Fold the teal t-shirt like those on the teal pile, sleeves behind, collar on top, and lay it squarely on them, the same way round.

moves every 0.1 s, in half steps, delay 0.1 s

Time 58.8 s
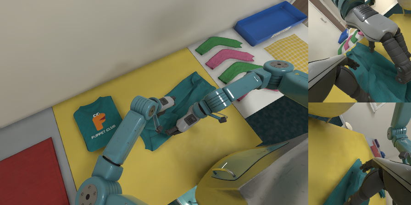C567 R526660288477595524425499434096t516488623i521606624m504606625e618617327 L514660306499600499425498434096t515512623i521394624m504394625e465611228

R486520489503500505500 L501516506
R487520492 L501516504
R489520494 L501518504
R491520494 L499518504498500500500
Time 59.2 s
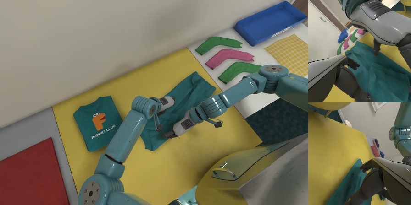C567 R524664286476594524425498434096t516488623i521606624m504606625e616620325 L514664307498600499425498434096t515512623i521394624m504394625e466612228

R493520497 L500516502
R493518497 L502516502500500500500
R494518497 L502516502
R496516499 L500514502
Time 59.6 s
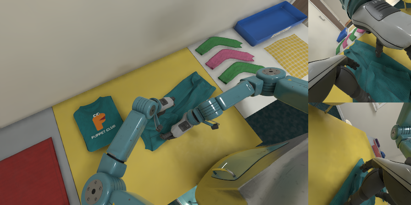C567 R523668285476594524425498434096t516488623i521606624m504606625e615622323 L514667308499600499425498434096t515512623i521394624m504394625e467614229

R498514500 L500512500
R500512500 L500510500
R500510500 L500508500
hold
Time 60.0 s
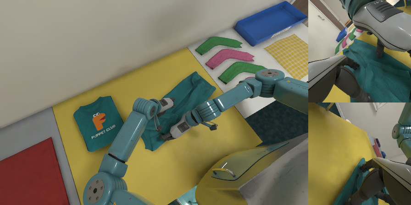C567 R522670285476594524425498434096t516488623i521606624m504606625e615623323 L514669308499600498425498434096t515512623i521394624m504394625e467615229

L500502500
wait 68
R500502500
R500504500 L500502500502500498500
R500504500
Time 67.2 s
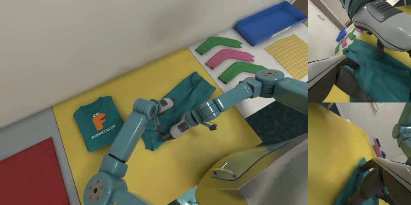C567 R522670285476594524425498434096t516488623i521606624m504606625e615623322 L514669308499600499425498434096t515512623i521394624m504394625e467615229

R500504500 L498502502
L495500503
L495500505
Rt499500500 L495500507
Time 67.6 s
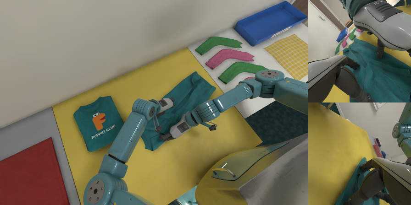C567 R522671285476594524425498434096t516488623i521606624m504606625e615623322 L513669308499600500425499434096t515512623i521394624m504394625e468615229

L492500509
L490500510
L490500512
L492500513
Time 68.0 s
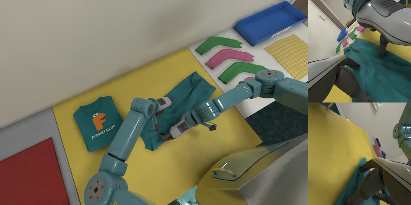C567 R522671285476594524425498434096t515488623i521606624m504606625e615623322 L511669310499600500425499434096t515512623i521394624m504394625e468615230

L492500513
L490500510
Ri500499500 L490500510
Rt501500500i500497500 L492500511
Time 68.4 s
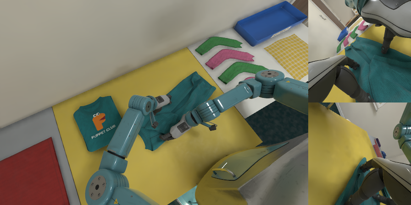C567 R522671285476594524425498434096t515488623i521606624m504606625e615623322 L509669313499600500425499434096t515512623i521394624m504394625e469615232

Ri500497501 L492500509
Ri500496501 L493500507
Ri500495502 L495500505
Ri500494502 L497500504
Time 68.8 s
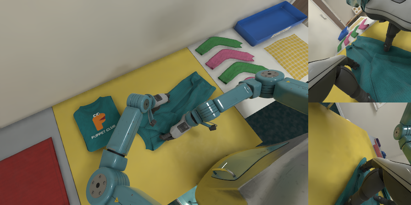C567 R522671285476594524425498434096t515488623i521603625m504606625e615623322 L508669314499600500425499434096t515512623i521394624m504394625e469615233

Ri500494502
Ri500495501
hold
hold
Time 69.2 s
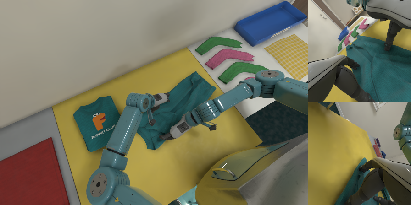C567 R522671285476594524425498434096t515488623i521597626m504606625e615623322 L508669315499600500425499434096t515512623i521394624m504394625e469614233

hold
hold
hold
Rt500501500
Ri501498501
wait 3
Ri500499500
Rt501501500
Rt501502500i500500499
hold
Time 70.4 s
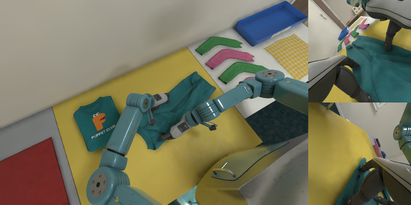C567 R522671285476594524425498434096t516489623i521597626m504606625e615623322 L508669315499600500425499434096t515512623i521394624m504394625e469614233

Rt500503500i501500500
Rt500503501
Ri501498501
hold
Rt501502500
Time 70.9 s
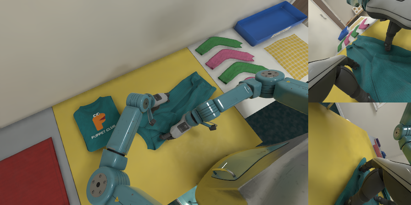C567 R522671285476594524425498434094t516492623i521597626m504606625e615623322 L508669315499600500425499434096t515512623i521394624m504394625e469614233

hold
Ri500498500
hold
hold
hold
Ri500498501
Ri500497501
hold
hold
hold
Ri501498500
hold
Rt501500500
hold
hold
hold
Ri500498501
Ri500497501
hold
hold
hold
Ri501498500
hold
Ri501499500
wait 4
Ri500498501
Rt500501500
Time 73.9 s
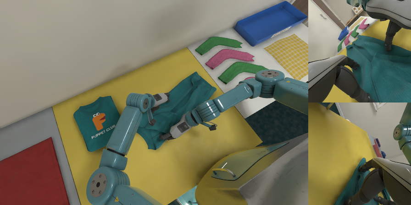C567 R522671285476594524425498434093t516492623i521595627m504606625e615623322 L508669315499600500425499434096t515512623i521394624m504394625e469614233

hold
Ri500499500
hold
Ri500501500
Ri500501500
hold
Ri501501500
Ri501502499
Rt501500500i501502499
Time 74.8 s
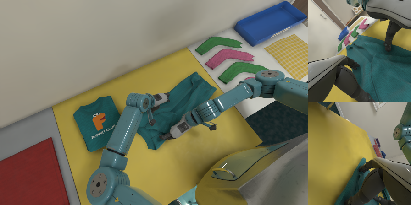C567 R522671285476594524425498434094t516493623i521597626m504606625e615623322 L508669315499600500425499434096t515512623i521394624m504394625e469614233

Ri501503499
hold
Ri501501500
Ri501499500
hold
Rt501500500
Ri500498501
Ri500497501
hold
Rt501500500i500497501
hold
Rt502500500
hold
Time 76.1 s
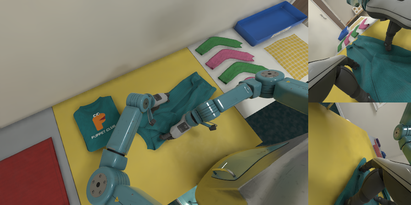C567 R522671285476594524425498434094t517492623i521597626m504606625e615623322 L508669315499600500425499434096t515512623i521394624m504394625e469614233

Ri500498500
Ri500499500
hold
Ri501500500
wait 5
Ri500499500
hold
hold
hold
hold
Ri500498501
hold
Ri500497501
Ri501498500
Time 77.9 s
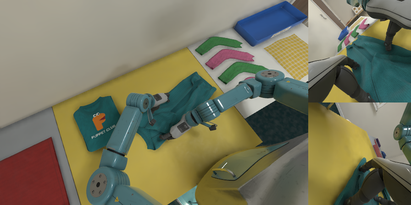C567 R522671285476594524425498434094t517492623i521597627m504606625e615623322 L508669315499600500425499434096t515512623i521394624m504394625e469614233

hold
Ri501500500
hold
Ri500499500
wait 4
Ri501498501
hold
Ri500497501
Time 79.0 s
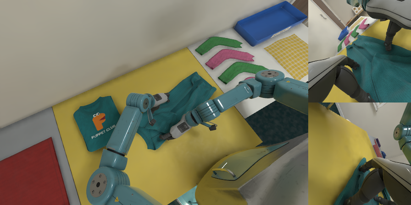C567 R522671285476594524425498434094t517492623i521597626m504606625e615623322 L508669315499600500425499434096t515512623i521394624m504394625e469614233

hold
Ri500498500
hold
Ri501499500
hold
hold
Rt501500500
Rt500500499
Rt500501500
Rt500501500
hold
Rt501500500i500498500
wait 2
Ri500498501
hold
Ri500497501
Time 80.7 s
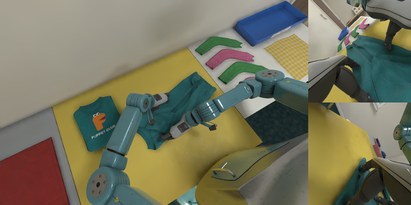C567 R522671285476594524425498434094t517492622i521596627m504606625e615623322 L508669315499600500425499434096t515512623i521394624m504394625e469614233

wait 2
Ri501498500 L500502500
Ri501499500 L498504502500500498500
L498506502
L498504502
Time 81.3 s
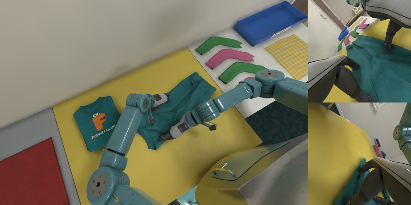C567 R522671285476594524425498434094t517492622i521596626m504606625e615623322 L508670315500600500425500434096t515512623i521394624m504394625e469615233

L497502504
L495502507
L492502509
L492500509
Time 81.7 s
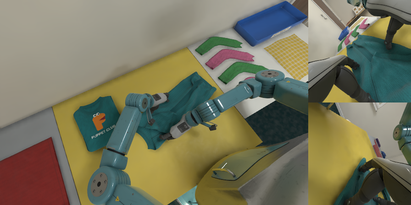C567 R522671285476594524425498434094t517492622i521596626m504606625e615623322 L507670316500600500425500434096t515512623i521394624m504394625e470615234

L492500511
L492500511
L492500511
L492500509
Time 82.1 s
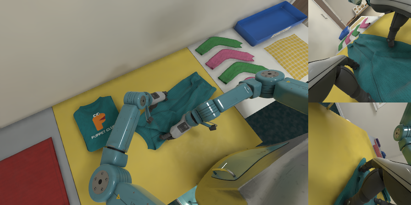C567 R522671285476594524425498434094t517492622i521596626m504606625e615623322 L505670318500600500425500434096t515512623i521394624m504394625e470615235

L493500507
L495500505
L497500504
hold
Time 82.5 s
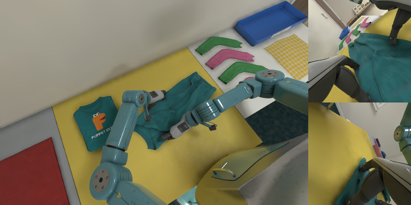C567 R522671285476594524425498434094t517492622i521596626m504606625e615623322 L504670319500600500425500434096t515512623i521394624m504394625e471615236

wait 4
Ri500498500
hold
hold
hold
Ri500498501
hold
Ri500497501
hold
Ri501498500
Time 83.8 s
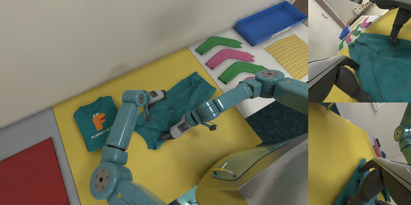C567 R522671285476594524425498434094t517492622i520596626m504606625e615623322 L504670319500600500425500434096t515512623i521394624m504394625e471615236

Ri501499500
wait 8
Ri500499500
hold
hold
hold
hold
hold
hold
Ri501498501
hold
hold
hold
Ri501499500
Ri501500500
hold
Ri501501500
hold
hold
Ri500501499
hold
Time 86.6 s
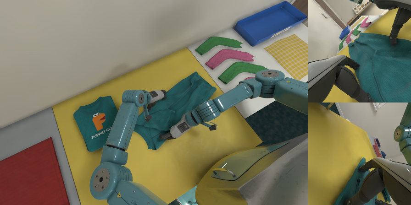C567 R522671285476594524425498434094t517492622i521597626m504606625e615623322 L504670319500600500425500434096t515512623i521394624m504394625e471615236

Ri500502499
hold
Ri501500500
Ri500499501
Ri500498501
Ri500497501
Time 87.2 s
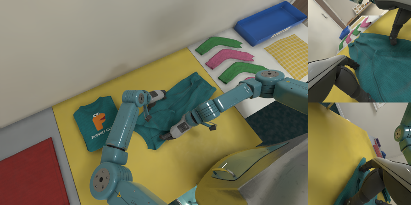C567 R522671285476594524425498434094t517492622i521597626m504606625e615623322 L504670319500600500425500434096t515512623i521394624m504394625e471615236

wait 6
Ri501499500
hold
hold
hold
hold
Ri500498501
hold
hold
R500498502 L500496500
R500492502 L500490500
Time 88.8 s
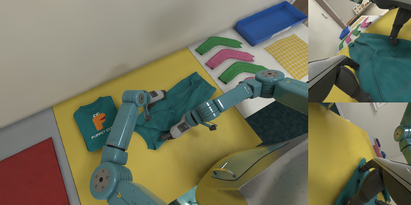C567 R522670285476594524425498434094t517492622i521596627m504606625e615623322 L504670319500600500425500434096t515512623i521394624m504394625e471615236

R500484500i501500500 L500482500
R500476500t498497501i500502499 L498476500
R496472497t498496501i500508498 L494474497
R493474495i500509498 L493474495
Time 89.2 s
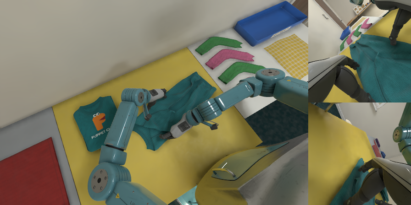C567 R522666285476594524425498434096t516489623i521599626m504606625e614621323 L503665319500600500425500434096t515512623i521394624m504394625e469613236

R495484495t499499500i500507498 L495484495
L496494497
R500498500
hold
Rt500503501i500498501m500498500 Lt500493502i500502501m500503500
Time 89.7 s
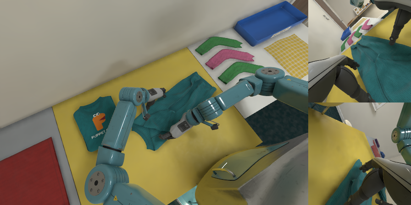C567 R522664285476594524425498434096t515487623i521603625m504606625e613621324 L503663318500600500425500434096t515512623i521394624m504394625e468612235

R498500500t500508502i500493501m500492500 L498500498t500487501i500508501m500508500
R496498497t500511501i500490500m500488500 L497498495502500500500t500485501i500511501m500512500
R493496495498500498500t500512501i500490500m500488500 L493496493t500489500i500513500m500512500
R491494492t500511500i500491499m500488500 L491496492502500502500t500490500i500511500m500512500
